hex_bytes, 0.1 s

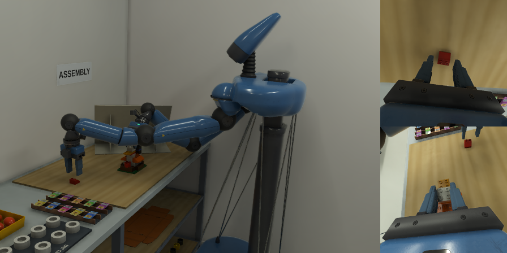R -253 554 1751, -26 64 -72, -94 0 34, 30. L -470 625 1554, 4 100 8, 90 1 -44, 46. Base. Camera 690, 1 25 97, 100 -6 0

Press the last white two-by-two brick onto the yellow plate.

7F08048188037ED801FF680080080080080080083A800800800
